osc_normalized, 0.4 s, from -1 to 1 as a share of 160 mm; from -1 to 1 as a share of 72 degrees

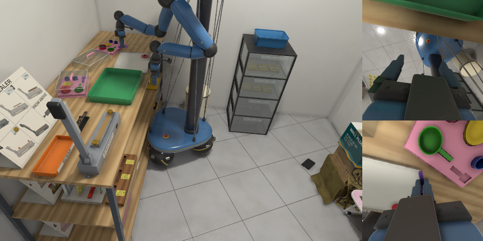R 501 -231 64, 0 0 -100, 50 -86 0, 9. L 150 215 51, 0 0 -100, 0 -100 0, 94. Base. Camera -105 1597 890, 4 -76 -65, -99 -10 6

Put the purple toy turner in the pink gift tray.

[0.196, -0.412, 0.004, -0.002, 0.000, 0.448, 0.86, 0.000, 0.000, 0.000, 0.000, 0.000, 0.000, -1.00, 0.000, 0.000, 0.000]
